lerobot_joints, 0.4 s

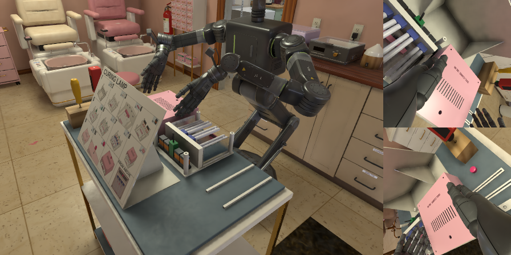R joints 69 50 -58 115 67 -52 135, 527 -67 191, 19 96 -20, 68 -27 -68, 30, tips 55 104 74, 26 144 96, 5 153 102, -18 145 97, -40 123 85. L joints 69 49 -59 118 57 -61 144, 532 78 180, 30 -91 -30, -64 -42 64, 30, tips 56 -104 74, 27 -144 97, 4 -153 102, -18 -145 97, -40 -123 85. Torso joints 241. Base. Camera 1056 844 577, -52 -67 -53, -80 60 2
{"right_j1.pos": 68.5, "right_j2.pos": 50.1, "right_j3.pos": -58.0, "right_j4.pos": 115.2, "right_j5.pos": 66.9, "right_j6.pos": -52.3, "right_j7.pos": 134.9, "right_grip.pos": 31, "right_thumb_x.pos": 55.4, "right_thumb_y.pos": 103.8, "right_thumb_z.pos": 74.1, "right_index_x.pos": 26.4, "right_index_y.pos": 143.6, "right_index_z.pos": 96.5, "right_middle_x.pos": 4.6, "right_middle_y.pos": 153.4, "right_middle_z.pos": 102.2, "right_ring_x.pos": -17.9, "right_ring_y.pos": 144.5, "right_ring_z.pos": 97.2, "right_little_x.pos": -40.2, "right_little_y.pos": 122.9, "right_little_z.pos": 85.0, "left_j1.pos": 69.5, "left_j2.pos": 49.4, "left_j3.pos": -59.0, "left_j4.pos": 118.2, "left_j5.pos": 57.1, "left_j6.pos": -60.6, "left_j7.pos": 143.8, "left_grip.pos": 31, "left_thumb_x.pos": 55.5, "left_thumb_y.pos": -103.6, "left_thumb_z.pos": 74.1, "left_index_x.pos": 26.7, "left_index_y.pos": -143.6, "left_index_z.pos": 96.5, "left_middle_x.pos": 4.0, "left_middle_y.pos": -153.3, "left_middle_z.pos": 102.1, "left_ring_x.pos": -18.1, "left_ring_y.pos": -145.4, "left_ring_z.pos": 97.2, "left_little_x.pos": -39.9, "left_little_y.pos": -123.0, "left_little_z.pos": 85.0, "t1.pos": 241.0, "forward.pos": 0.0, "left.pos": 0.0, "turn_left.pos": 0.0}

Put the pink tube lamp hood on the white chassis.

{"right_j1.pos": 65.5, "right_j2.pos": 50.7, "right_j3.pos": -58.6, "right_j4.pos": 115.1, "right_j5.pos": 65.1, "right_j6.pos": -49.8, "right_j7.pos": 134.1, "right_grip.pos": 31, "right_thumb_x.pos": 55.3, "right_thumb_y.pos": 103.7, "right_thumb_z.pos": 74.1, "right_index_x.pos": 26.4, "right_index_y.pos": 143.7, "right_index_z.pos": 96.4, "right_middle_x.pos": 4.7, "right_middle_y.pos": 152.5, "right_middle_z.pos": 102.9, "right_ring_x.pos": -18.1, "right_ring_y.pos": 144.5, "right_ring_z.pos": 98.1, "right_little_x.pos": -40.2, "right_little_y.pos": 122.9, "right_little_z.pos": 85.0, "left_j1.pos": 67.9, "left_j2.pos": 48.1, "left_j3.pos": -59.9, "left_j4.pos": 118.2, "left_j5.pos": 53.9, "left_j6.pos": -60.6, "left_j7.pos": 145.4, "left_grip.pos": 31, "left_thumb_x.pos": 55.8, "left_thumb_y.pos": -104.0, "left_thumb_z.pos": 74.2, "left_index_x.pos": 26.8, "left_index_y.pos": -143.6, "left_index_z.pos": 96.5, "left_middle_x.pos": 4.1, "left_middle_y.pos": -152.5, "left_middle_z.pos": 102.8, "left_ring_x.pos": -17.4, "left_ring_y.pos": -145.3, "left_ring_z.pos": 97.4, "left_little_x.pos": -39.5, "left_little_y.pos": -122.4, "left_little_z.pos": 85.8, "t1.pos": 241.0, "forward.pos": 0.0, "left.pos": 0.0, "turn_left.pos": 0.0}
